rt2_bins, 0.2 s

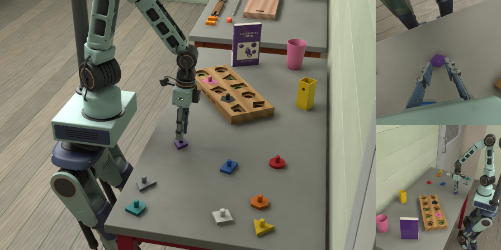R 310 5 962, -7 0 -100, 5 100 0, 38. Base. Camera 677 -1547 1949, -19 84 -52, 98 22 1

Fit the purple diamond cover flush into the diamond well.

0 128 128 119 128 128 128 208 128 128 128
